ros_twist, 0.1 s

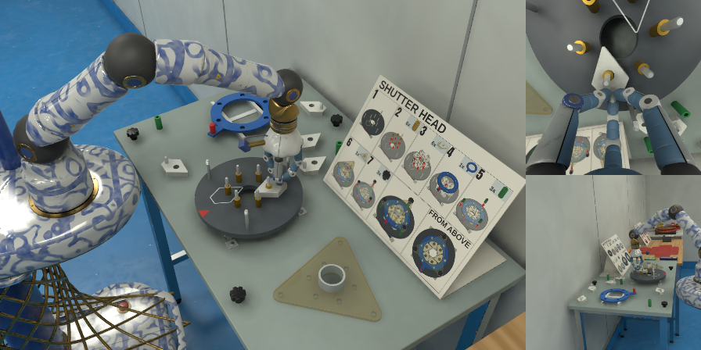R 557 -109 78, -6 -1 -100, 48 87 -4, 5, tips 0 -12 146, 8 5 146, -9 4 146. Base. Camera 278 -1025 994, 18 70 -69, 96 -29 -4

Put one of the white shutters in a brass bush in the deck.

twist: {linear: {x: -0.006, y: -0.005, z: -0.008}, angular: {x: 0.00, y: 0.00, z: 0.00}}
gripper: {position: 0.004}
thumb: {thumb_x: 0.000, thumb_y: -0.042, thumb_z: 0.019}
index: {index_x: 0.040, index_y: 0.020, index_z: 0.020}
middle: {middle_x: -0.041, middle_y: 0.019, middle_z: 0.020}
cmd_vel: {linear: {x: 0.000, y: 0.000}, angular: {z: 0.00}}
